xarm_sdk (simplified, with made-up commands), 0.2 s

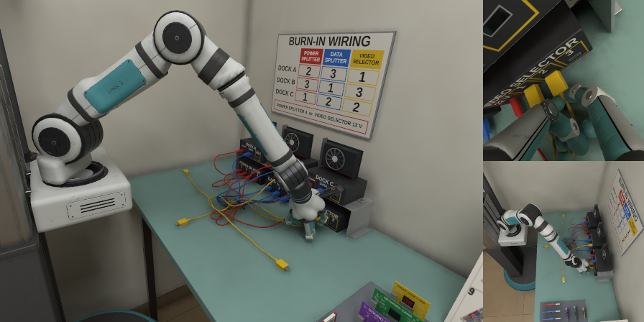R 660 -300 824, 60 4 -80, -80 1 -60, 39, tips 0 28 99, 8 3 146, 16 22 108, -16 22 108, -9 3 146. Base. Camera 16 -758 1305, 56 75 -36, 81 -58 6
arm.set_servo_cartesian([659.7, -300.2, 823.8, -142.9, 2.4, -89.0])
arm.set_gripper_position(209)
arm.move_thumb(0.0, 28.4, 99.5)
arm.move_index(8.4, 2.6, 145.8)
arm.move_middle(15.8, 22.1, 108.2)
arm.move_ring(-15.6, 21.8, 108.0)
arm.move_little(-8.9, 2.7, 145.8)
base.move(0.0, 0.0, 0.0)

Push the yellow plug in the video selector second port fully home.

arm.set_servo_cartesian([668.7, -299.7, 827.0, -142.8, 2.5, -89.1])
arm.set_gripper_position(206)
arm.move_thumb(0.0, 27.8, 99.8)
arm.move_index(-11.1, -1.2, 134.4)
arm.move_middle(15.7, 22.1, 108.2)
arm.move_ring(-16.0, 21.6, 108.2)
arm.move_little(9.6, 0.0, 135.3)
base.move(0.2, 0.0, 0.0)
